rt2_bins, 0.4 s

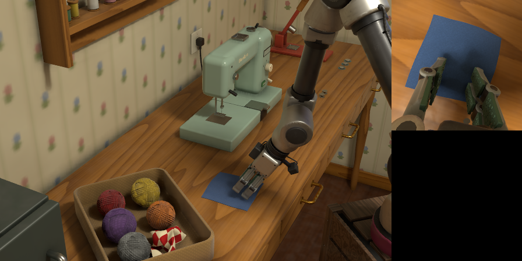R 496 -479 790, 38 -32 -87, -65 -76 0, 45. Camera 995 695 1678, -25 -83 -49, -96 29 0

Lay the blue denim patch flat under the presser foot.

0 127 128 127 128 128 128 192
